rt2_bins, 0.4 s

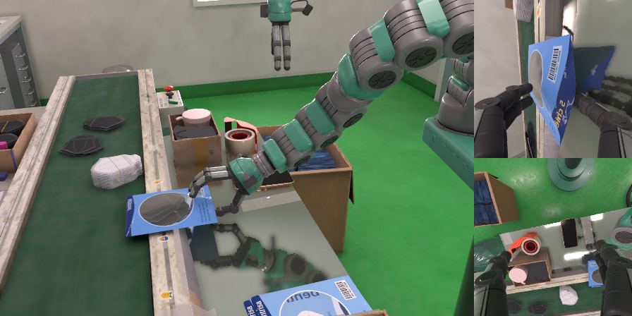R 585 -236 294, 0 0 -100, 0 100 0, 126, tips 0 -75 146, 12 74 147, -12 74 147. L 790 27 31, 86 11 -50, -50 -7 -87, 62, tips 0 40 146, 12 -39 146, -12 -39 147. Camera 750 934 604, -4 -89 -45, -100 6 -3

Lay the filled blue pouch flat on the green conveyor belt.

0 128 128 128 128 128 128 0 128 128 128 128 128 128 128 128 128 128 128 128 128 128 128 150 128 124 128 128 132 128 128 132 128
